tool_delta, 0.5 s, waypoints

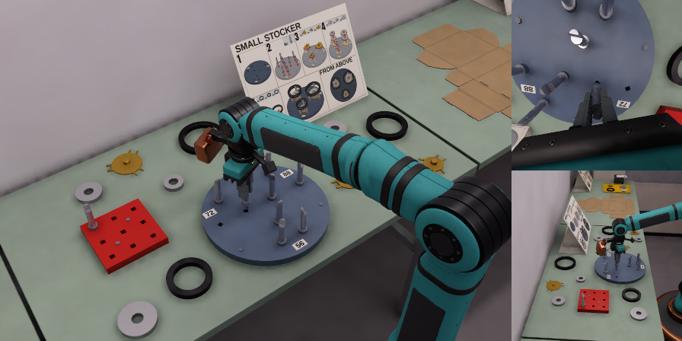R -47 1002 970, 0 100 0, -52 0 -86, 15. Camera 1899, -1 69 72, 100 2 0

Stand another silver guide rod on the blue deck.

R500501520500500500485
